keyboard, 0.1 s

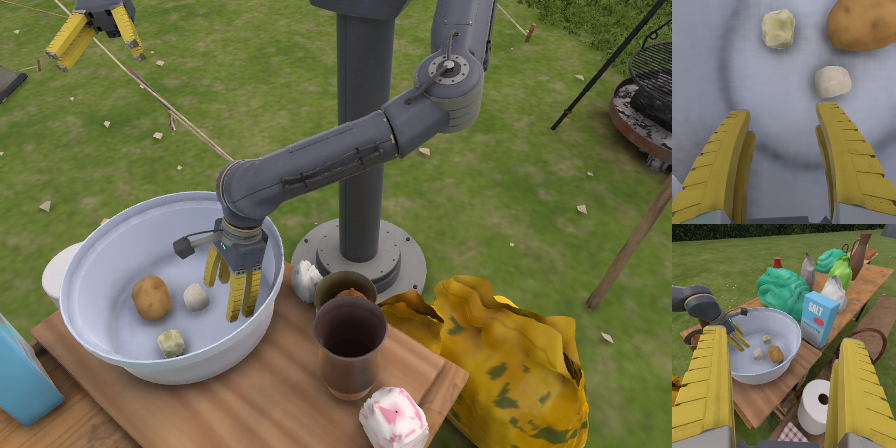R -428 389 794, 9 28 -96, -99 10 -7, 110. L -207 709 509, -28 94 -19, -57 0 82, 71. Camera 796, -1 71 70, 100 1 0

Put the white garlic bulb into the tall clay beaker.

L> a10 w6 x1
